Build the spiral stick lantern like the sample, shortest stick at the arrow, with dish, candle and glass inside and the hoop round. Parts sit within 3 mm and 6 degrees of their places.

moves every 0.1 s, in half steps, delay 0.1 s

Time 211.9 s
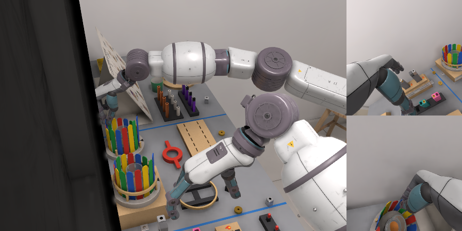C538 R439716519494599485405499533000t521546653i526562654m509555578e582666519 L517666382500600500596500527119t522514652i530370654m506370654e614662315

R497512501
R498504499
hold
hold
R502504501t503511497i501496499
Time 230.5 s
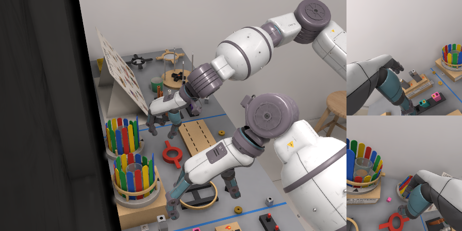C538 R495712488494600506402493517019t522530653i523585655m508554593e616638550 L517666382500600500596500527119t522514652i530370654m506370654e614663315

R581552442501460496500
R568564452500464496500
R551572462500468496500
R530568478500476496500
R515556489499484497500
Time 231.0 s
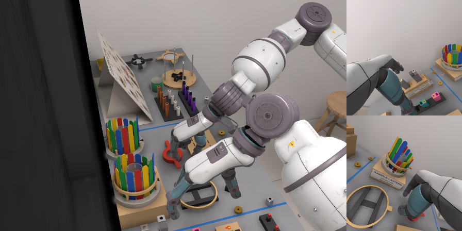C538 R512727475494600506401495485019t522530653i523585655m508554593e619644557 L517666382500600500596500527119t522514652i530370654m506370654e614663315

R503532497500490500500
R503512499500496500500
hold
R500500500
R499504502
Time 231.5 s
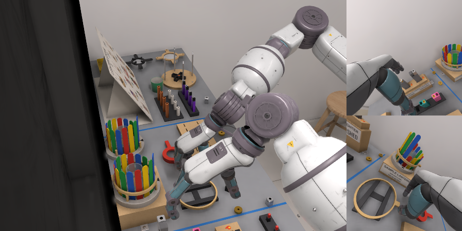C538 R513732475494600506402496480019t522530653i523585655m508554593e619646557 L517666382500600500596500527119t522514652i530370654m506370654e614663315

R499518502
R499532502
R500538500
R500536500
R500530500
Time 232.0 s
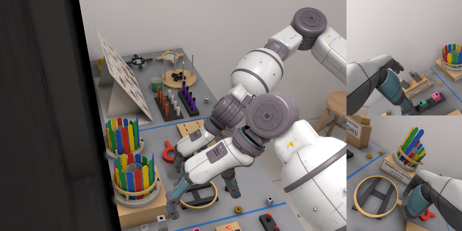C538 R513738475495600506402496480019t522530653i523585655m508554593e617648557 L517666382500600500596500527119t522514652i530370654m506370654e614663315

R500524500
R500512500
hold
hold
hold
Rt500505500i500495500
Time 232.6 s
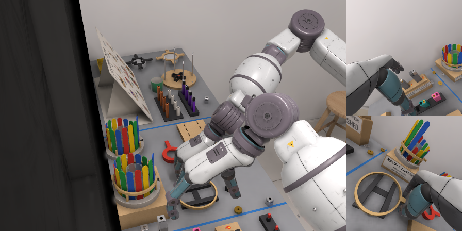C538 R513742475494600506402496480019t522530653i523585655m508554593e616649557 L517666382500600500596500527119t522514652i530370654m506370654e614663315

Rt500507500i501494500
Ri501494500
Rt500505500i501493500
Rt499504500i500494500
Rt499504500i500494500
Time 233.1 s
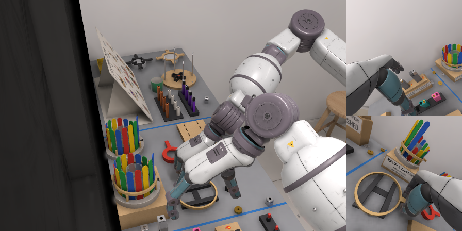C538 R513742475494600506402496480006t522538653i524576655m508554593e616649557 L517666382500600500596500527119t522514652i530370654m506370654e614663315

Rt500505500i501494500
Rt500501500i500497500
Rt501506498i501493497m500500499
Rt501513496i502487495m500499496
Rt502518494i503484493
